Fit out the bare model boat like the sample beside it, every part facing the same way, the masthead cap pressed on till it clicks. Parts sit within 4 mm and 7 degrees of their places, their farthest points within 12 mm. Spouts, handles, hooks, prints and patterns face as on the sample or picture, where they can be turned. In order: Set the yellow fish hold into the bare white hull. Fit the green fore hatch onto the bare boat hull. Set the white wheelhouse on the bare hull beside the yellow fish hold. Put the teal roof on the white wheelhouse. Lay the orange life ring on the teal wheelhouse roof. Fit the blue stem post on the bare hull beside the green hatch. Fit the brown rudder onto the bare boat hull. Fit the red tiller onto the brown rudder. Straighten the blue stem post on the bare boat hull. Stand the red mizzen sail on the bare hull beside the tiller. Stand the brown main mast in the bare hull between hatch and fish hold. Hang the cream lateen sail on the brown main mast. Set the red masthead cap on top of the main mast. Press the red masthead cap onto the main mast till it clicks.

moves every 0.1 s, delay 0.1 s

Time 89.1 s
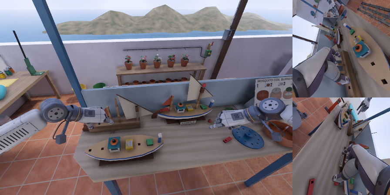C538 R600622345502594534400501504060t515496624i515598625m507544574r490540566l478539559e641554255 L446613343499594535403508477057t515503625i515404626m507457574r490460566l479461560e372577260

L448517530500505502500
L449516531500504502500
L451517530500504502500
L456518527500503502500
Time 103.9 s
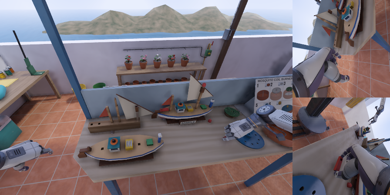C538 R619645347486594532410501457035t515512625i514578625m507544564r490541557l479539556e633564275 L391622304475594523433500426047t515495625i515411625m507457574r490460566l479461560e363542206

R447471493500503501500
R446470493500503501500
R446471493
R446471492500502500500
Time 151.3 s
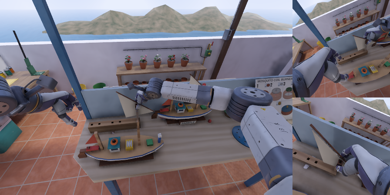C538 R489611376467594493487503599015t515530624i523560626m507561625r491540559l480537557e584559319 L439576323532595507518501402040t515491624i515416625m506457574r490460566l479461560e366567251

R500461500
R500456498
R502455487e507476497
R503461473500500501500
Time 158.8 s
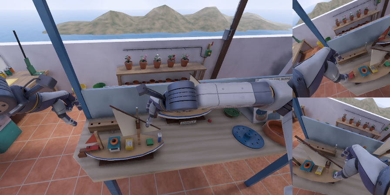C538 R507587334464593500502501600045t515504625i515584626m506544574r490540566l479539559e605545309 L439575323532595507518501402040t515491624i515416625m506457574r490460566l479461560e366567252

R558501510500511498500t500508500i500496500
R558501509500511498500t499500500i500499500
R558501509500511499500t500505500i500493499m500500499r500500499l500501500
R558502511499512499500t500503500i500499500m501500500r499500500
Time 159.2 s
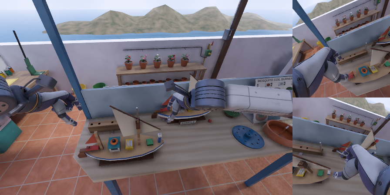C538 R530587338466594505517501599040t515507625i515581626m506544574r490540566l479539559e622547294 L439575323532595507518501402040t515491624i515416625m506457574r490460566l479461560e366567252

R557506513499512499500
R555510516499512499500t500503500m500500501
R554516518500512498500t500504500i500495500m499500500r500500499
R551520520500512498500t500502500i500501500r501500500e512505474
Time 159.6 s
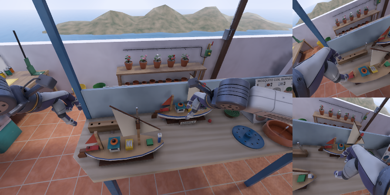C538 R552590343468594509532502595034t515512625i515579626m506544574r489540566l478539559e633550278 L439575323532595507518501402040t515491624i515416625m506457574r490460566l479461560e366567252

R548525523500512498500i500502500e508503481
R544529525500512499500
R541533526499512499500
R540534526499511499500m501500500
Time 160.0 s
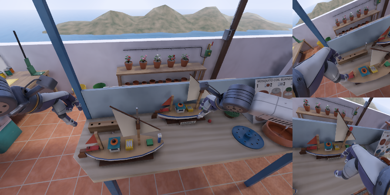C538 R570601352471595514547501588033t515514625i515580626m506544574r490540566l478540559e636553270 L439576323532595507518501402040t515491624i515416625m506457574r490460566l479461560e366567252

R540534527500511499500
R540534527500511499500
R539535527500512499500
R539534527500512499500
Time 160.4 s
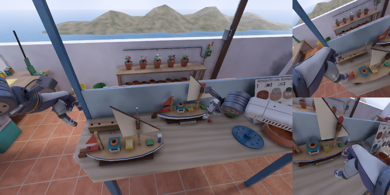C538 R586614362475595516559502581033t515514625i515580626m507544574r490540566l479540559e636555270 L439576323532595507518501402040t515491624i515416625m506457574r490460566l479461560e366567251

R539534527500511498500
R539534526500511498500e492506517
R539535526500511498500e490505520
R538533526501511499500e489509520
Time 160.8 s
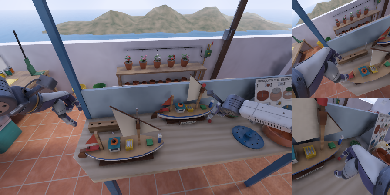C538 R602628373479596519571501571033t515514625i515580626m507544574r490540566l479540559e634558275 L439576323532595507518501402040t515491624i515416625m506457574r490460566l479461560e366567251

R533532523500510499500e489511518
R525531518500508499500e488511519
R514525513500505499500e490510514
R505519506e493508510
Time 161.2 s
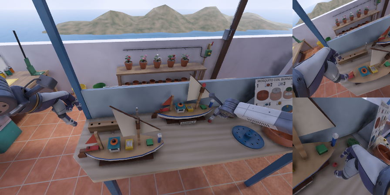C538 R614640381483596521579501562033t515514625i515580626m507544574r490540566l479540559e630561282 L439576323531595507518501402040t515491624i515416625m506457574r490460566l479461560e366567251

R500511502
hold
hold
R500500500
hold
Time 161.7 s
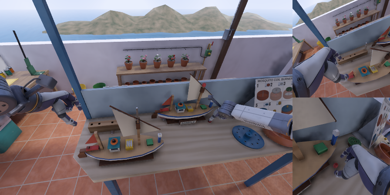C538 R614644382483596522579500561033t515514625i515580626m507544574r490540566l479540559e628563285 L439575323532595507518501402040t515491624i515416625m506457574r490460566l479461560e366567252

R500502500t500505500i500495500
R499506501
R499512502t500505500i500495500
R498516503t500505500i500495500
R499517503t500505500i500495500
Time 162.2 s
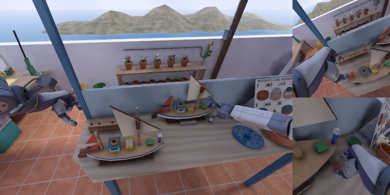C538 R614646383483596522579500561026t515518625i515575626m507544574r490540566l479540559e627564286 L439575323532595507518501402040t515491624i515416625m506457574r490460566l479461560e366567252

R499515503t500505500i500494500
R499512502t500505500i500494500
R499509501t500505500i500494500
R499507500t500506500i500494500
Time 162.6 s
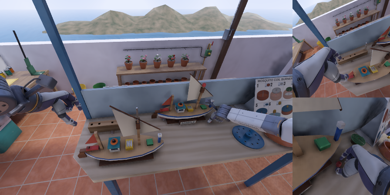C538 R614652384483596522579500561017t515524625i515568626m507544574r490540566l479540559e625567288 L439575323532595507518501402040t515491624i515416625m506457574r490460566l479461560e366567252

Rt500506500i500494500
Rt500506500i500494500
Rt500507500
Rt500506498i501495498
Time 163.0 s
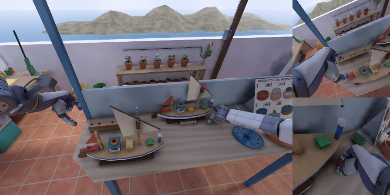C538 R613653384483596522579500561009t515529625i515562626m507544574r490540566l479540559e625568289 L439575324532595507518501402040t515491624i515416625m506457574r490460566l479461560e367567252

R501502501t501510497i502491497m500500498r500500498l500500498
Rt501514495i502488495m500500497r500500497
Ri502489496m500500497l501500497
Ri502488496m500500497r500500497
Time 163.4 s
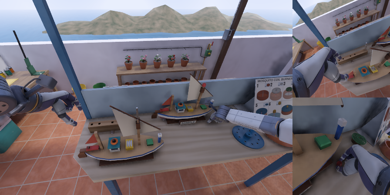C538 R614653384483596522579500561008t515530625i516560625m507544572r491540564l478540558e625568289 L439575323532595507518501402040t515491624i515416625m506457574r490460566l479461560e367567252

Rm500500497r500500497l501501498
Rm500500497l500500498
Rm500500497r499500497l500500498
hold
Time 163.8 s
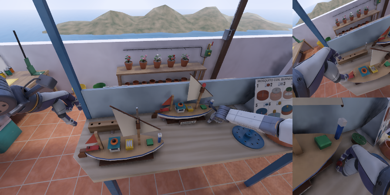C538 R613653384483596522579500561007t515530624i516561625m507544568r491540561l479540555e625568289 L439575323532595507518501402040t515491624i515416625m506457574r490460566l479461560e367567252

Rm500500497r500501498l501500502
Rt500510497l501500502
hold
Rl501499501
Rt501510498
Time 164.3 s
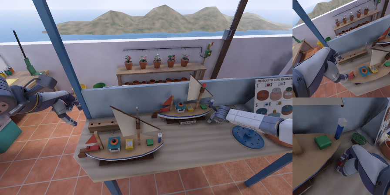C538 R614653384483596522579500561007t515530624i516560625m507544565r491541559l479540555e625568288 L439575323532595507518501402040t515491624i515416625m506457574r490460566l479461560e366567252

hold
Rt500509498l501499501
hold
hold
hold
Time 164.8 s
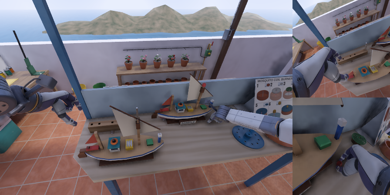C538 R614653384483596522579500561008t515530625i516560625m507544565r491541559l480538556e625568288 L439575323532595507518501402040t515491624i515416625m506457574r490460566l479461560e366567252

R500493499
R501485496
R507478485501498501500
R511478471501495500500
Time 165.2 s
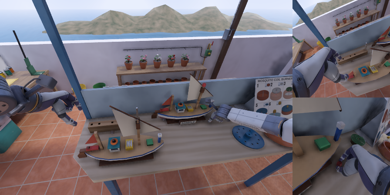C538 R614650383483596522579500561008t515529625i516560625m507544565r491541559l480538557e626567287 L439575323532595507518501402040t515491624i515416625m506457574r490460566l479461560e366567251

R504475462500491500500
R488472461500489500500
R469471468500489500500
R455473477500490500500e507490486
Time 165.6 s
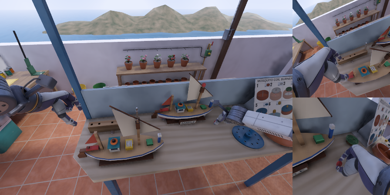C538 R613640369481596520572500570008t515529625i516560625m507544565r491541559l480538557e634561274 L438575323532595507518501402040t515491624i515416625m506457574r490460566l479461560e366567252

R448473484500490500500e502491497
R447473485500490500500
R448473484500490500500
R448473483500490501500
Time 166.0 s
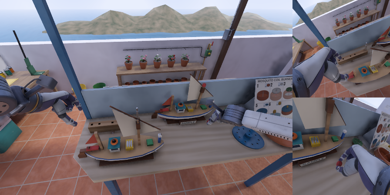C538 R593629362479596518562499578008t515529625i516560625m507544565r491541559l480538557e636558270 L439576323532595507518501402040t515491624i515416625m506457574r490460566l479461560e367567251

R448472484500490501500
R448473485499491500500
R447473485499491500500
R447473484500490500500e491495520
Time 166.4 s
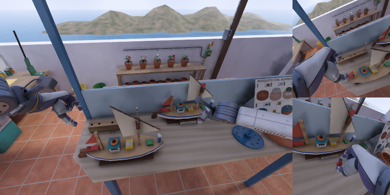C538 R573619356477596515552499586008t515529625i516560625m507544565r491541559l480538557e635557273 L439576323532595507518501402040t515491624i515416625m506457574r490460566l479461560e366567252

R447472484500490500500e489494523
R448473483500490500500e484494527
R447473484500490500500e482493530
R448473484500490500500e479491532
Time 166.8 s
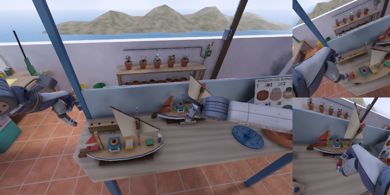C538 R553608349475596512540499592008t515529625i516560625m507544565r491541559l480538557e630555282 L439576323532595507518501402040t515491624i515416625m506457574r490460566l479461560e366567252

R447472484500490500500e476491533
R447472484500491501500e472489534 Le500499500
R448473484500491501500e470487533
R448473485500491500500e465485534
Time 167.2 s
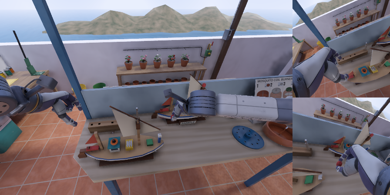C538 R532597343473596509528498596008t515529625i516560625m507544565r491541559l480538557e621552295 L439576323531595507518501402040t515491624i515416625m506457574r490460566l479461560e366567252

R448473484500490500500e462484532
R448473484500490500500e459482530
R448473484500490500500
R448473485500491500500
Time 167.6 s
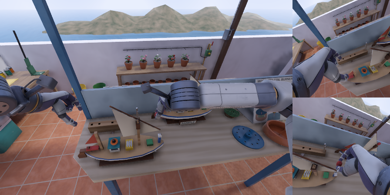C538 R512587336473596506515498599008t515529625i516560625m507544565r491541559l480538557e607546307 L439576323531595507518501402040t515491624i515416625m506457574r490460566l479461560e366567251

R454482486500492500500
R461492488500493500500
R478506493e481500509
R491513497500498501500e493503503
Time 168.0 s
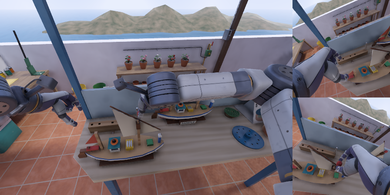C538 R495581331473596503505498600008t515529625i516560625m507544565r491541559l480538557e591541316 L439576323532595507518501402040t515491624i515416625m506457574r490460566l479461560e367567251

R500511500e500504500
R501505500
hold
hold
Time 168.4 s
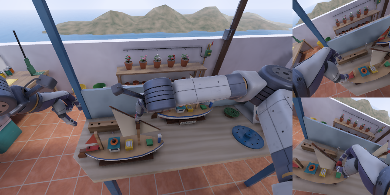C538 R494584331472596503504498600008t515529625i516560625m507544565r491541559l480538557e589542317 L439576323531595507518501402040t515491624i515416625m506457574r490460566l479461560e366567251

hold
R499502500499500499500
R499504500498500498500
R499505500
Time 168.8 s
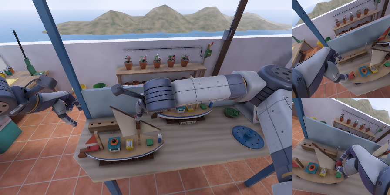C538 R494585331472596502504499600008t515529625i516560625m507544565r491541559l480538557e589542317 L439576323532595507518501402040t515491624i515416625m506457574r490460566l479461560e366567251

R500504500
R500503500
R500503500
R500504500
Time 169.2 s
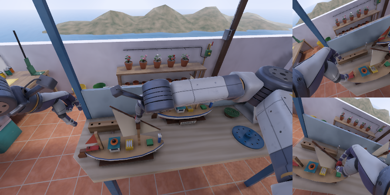C538 R494586331473596501504500600008t515529625i516560625m507544565r491541559l480538557e588542317 L439576323532595507518501402040t515491624i515416625m506457574r490460566l479461560e366567251

R500505500
hold
hold
hold
